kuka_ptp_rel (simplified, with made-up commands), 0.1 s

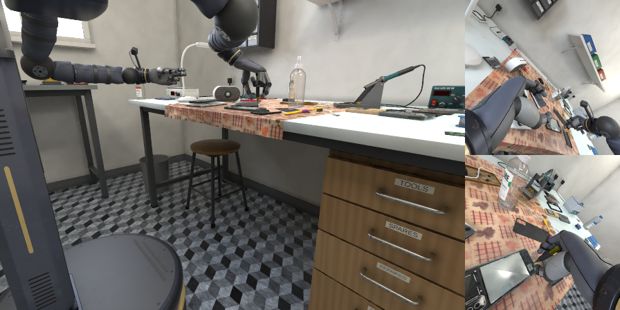R joints 47 19 -68 89 5 -104 102, 572 -132 818, 12 -9 -99, 67 -72 15, 23, tips 15 28 124, 23 66 125, 6 66 125, -10 40 66, -21 39 60. L joints -17 27 7 103 121 -36 -3, 470 230 905, 29 -96 0, -96 -29 0, 35, tips 15 -22 124, 24 -72 125, 6 -72 125, -10 -40 66, -22 -39 59. Torso joints 703. Base. Camera -69 -724 856, 63 72 -29, 75 -66 0

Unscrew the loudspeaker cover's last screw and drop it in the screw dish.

R: GRIP(18.1)
R: SET_thumb({thumb_x -0.1, thumb_y 4.3, thumb_z 0.0})
R: SET_index({index_x 0.0, index_y -5.0, index_z 0.0})
R: SET_middle({middle_x 0.0, middle_y -3.9, middle_z 0.0})
L: GRIP(34.6)
